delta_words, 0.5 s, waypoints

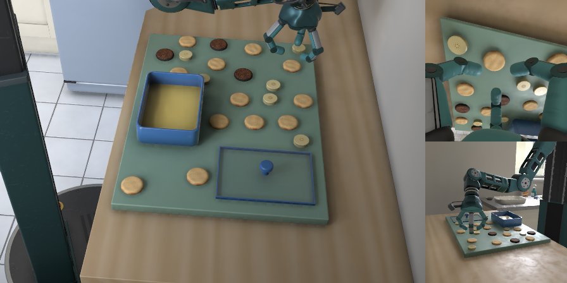R 229 858 1135, 0 100 0, -36 0 -93, 47, tips 0 -32 137, 28 16 136, -27 16 137. Base. Camera 1829, 3 72 70, 100 -4 0

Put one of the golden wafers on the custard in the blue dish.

R left 1 down 39 away 3 cw 18t500500500i500500500m500500500 B500500500
